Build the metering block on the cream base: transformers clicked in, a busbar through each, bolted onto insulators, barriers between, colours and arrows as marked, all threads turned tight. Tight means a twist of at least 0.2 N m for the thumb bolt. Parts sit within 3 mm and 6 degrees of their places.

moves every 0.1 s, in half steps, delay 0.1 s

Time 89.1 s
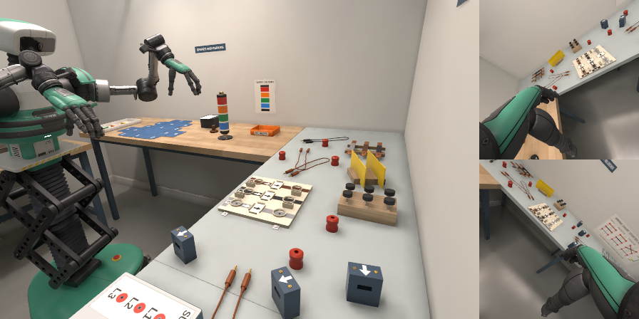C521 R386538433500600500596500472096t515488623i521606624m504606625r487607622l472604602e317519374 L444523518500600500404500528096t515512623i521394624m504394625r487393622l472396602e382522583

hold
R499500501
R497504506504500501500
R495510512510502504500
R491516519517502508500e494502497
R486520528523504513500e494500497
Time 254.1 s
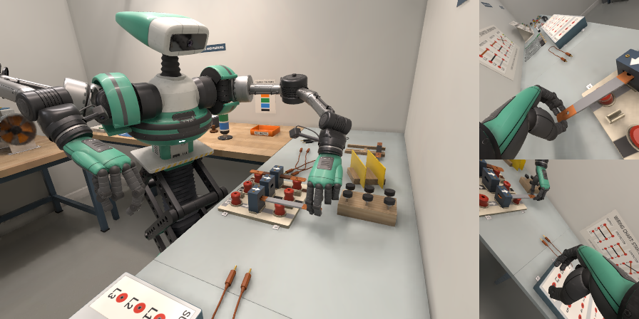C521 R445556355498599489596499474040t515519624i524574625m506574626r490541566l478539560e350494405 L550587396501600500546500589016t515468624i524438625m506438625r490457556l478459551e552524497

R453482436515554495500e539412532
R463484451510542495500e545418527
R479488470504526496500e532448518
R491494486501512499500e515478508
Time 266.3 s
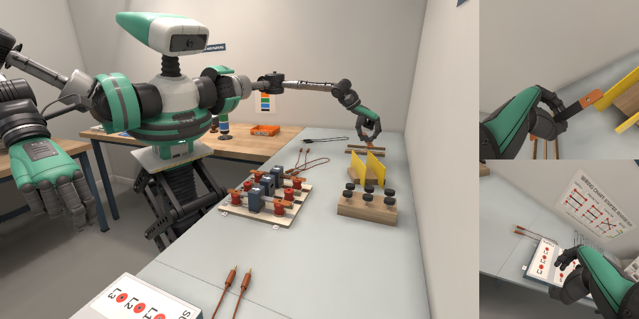C521 R436553343500600500580500440040t515519624i524574625m506574626r490541566l478539560e358477411 L622576498501600500403501523016t515469624i524438625m506438625r490458557l478459552e541524567

L405488412500478503500
L403488410500476503500e529478459
Re501494499 L403488410500476503500e532470446
L405486412500478500500e539464433
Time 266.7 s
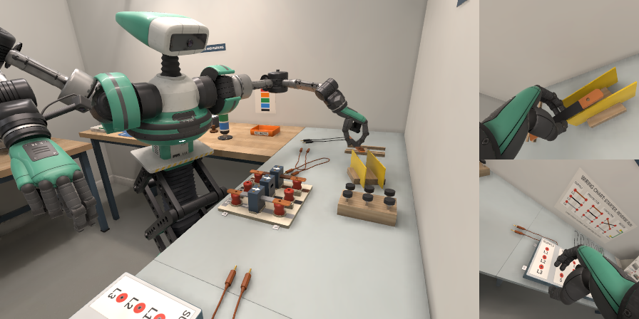C521 R436552343500600500580500440040t515519624i524574625m506574626r490541566l478539560e358477411 L603573480501600500400501506016t515469624i524438625m506438625r490458556l478458551e545522563

L406490413501478501500e538464421
L406488413500476503500e536462409
L405486412499476501500e531460396
L405486412500478500500
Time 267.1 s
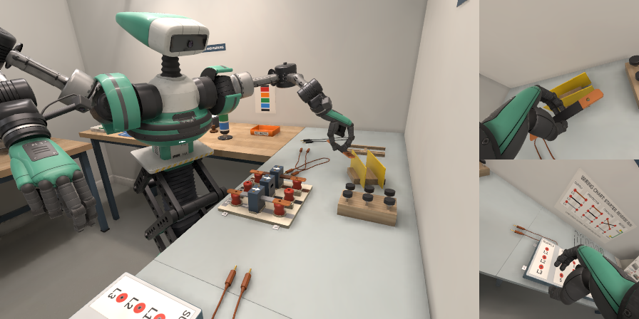C521 R436553343500600500580500440040t515519624i524574625m506574626r490541566l478539560e358477411 L584571462500600500401500490016t515469624i524438625m506438625r490458556l478458551e552514547

L405486412500478500500
L405488412500476503500
L405486412500476503500e496476376
L409490416499478501500e485478379
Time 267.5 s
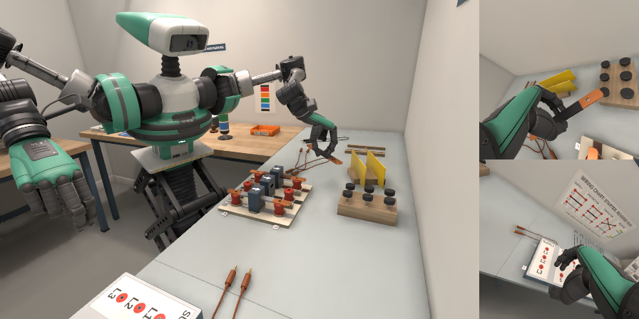C521 R436552343500600500580500440040t515519624i524574625m506574626r490541566l478539560e358477411 L564568444500600500404501474016t515469624i524438625m506438625r490458556l478458551e556508523

L415494424500480500500e473466387
L435506444500486500500e465462410
L464518468500492500500e474474445
L487524488499496501500e490494478
